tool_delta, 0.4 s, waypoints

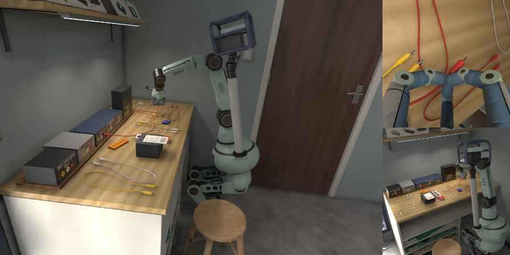R -198 484 1536, -7 87 49, 79 -25 56, 0, tips 0 -7 134, 7 3 130, -5 5 134. Base. Camera 569, 3 39 92, 100 -7 0

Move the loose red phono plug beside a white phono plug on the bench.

R461479417511508475504t500515487i487494490m521486480 B499500500
